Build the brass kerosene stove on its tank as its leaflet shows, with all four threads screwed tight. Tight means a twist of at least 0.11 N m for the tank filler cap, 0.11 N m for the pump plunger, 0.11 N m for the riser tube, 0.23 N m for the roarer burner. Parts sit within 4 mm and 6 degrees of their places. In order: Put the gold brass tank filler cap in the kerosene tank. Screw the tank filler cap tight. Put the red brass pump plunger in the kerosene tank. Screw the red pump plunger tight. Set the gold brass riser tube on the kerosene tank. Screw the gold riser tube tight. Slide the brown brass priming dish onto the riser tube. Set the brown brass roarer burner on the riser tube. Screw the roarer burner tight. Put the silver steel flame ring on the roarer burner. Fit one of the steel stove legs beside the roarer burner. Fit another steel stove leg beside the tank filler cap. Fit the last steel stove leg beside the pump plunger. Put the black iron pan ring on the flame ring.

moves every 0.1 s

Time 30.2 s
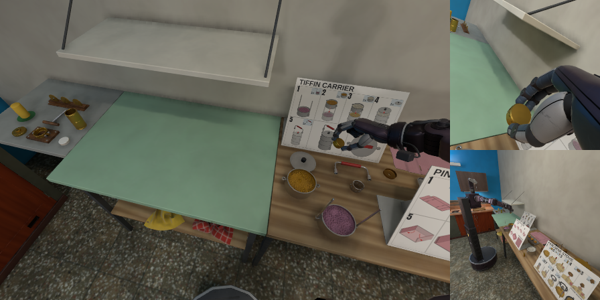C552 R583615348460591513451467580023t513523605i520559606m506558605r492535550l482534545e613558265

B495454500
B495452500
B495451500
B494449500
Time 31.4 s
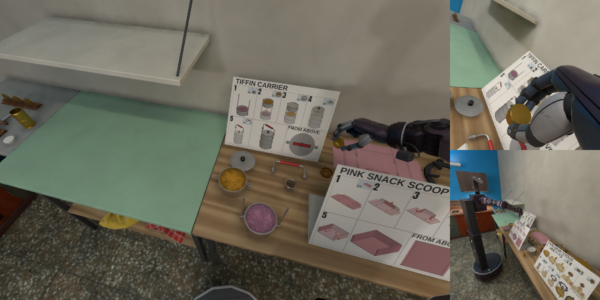C552 R583615348460591513451467580023t513523605i520559606m506558605r492535550l482534545e613558265

B493438500
B493438501
B494437501
B493436500
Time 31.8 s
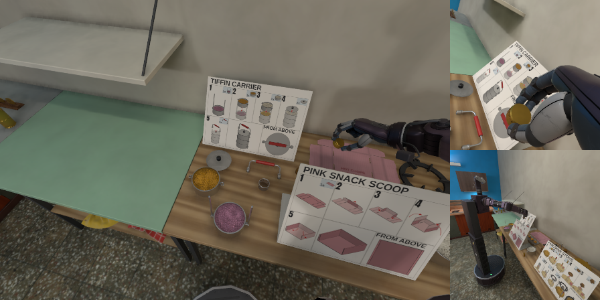C552 R583615348460591513450467580023t513523605i520559606m506558605r492535550l482534545e613558265

B493437500
B493436500
B493435500
B493435500
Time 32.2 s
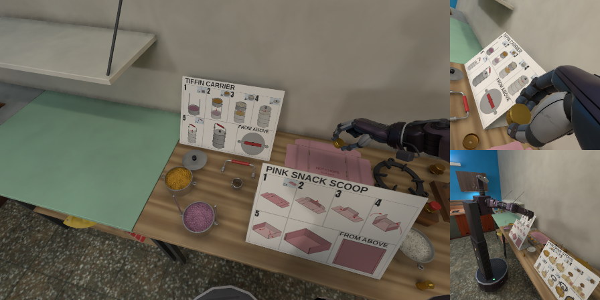C552 R583615348460591513450467580023t513523605i520559606m506558605r492535550l482534545e613558265

B493436500
B493435500
B493435500
B493436500
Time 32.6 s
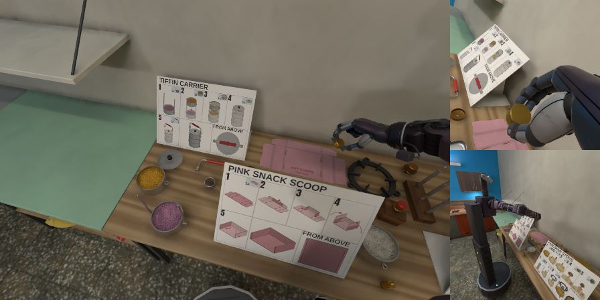C552 R583615348460591513451467580023t513523605i520559606m506558605r492535550l482534545e613558265

Rt502505499 B493437500
B493438501
B493438501
B493438500
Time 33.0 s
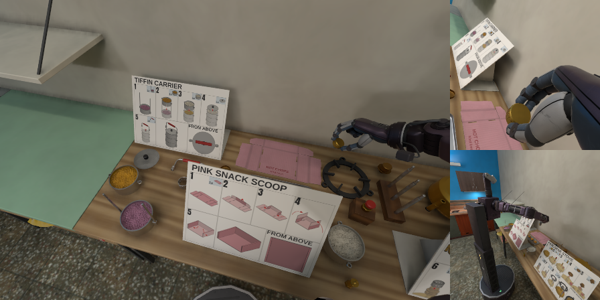C552 R583615348460591513451467580023t514523605i520559606m506558605r492535550l482534545e613558265

B493439500
Rt499505498i499498499 B494440500
B494441500
B493442500
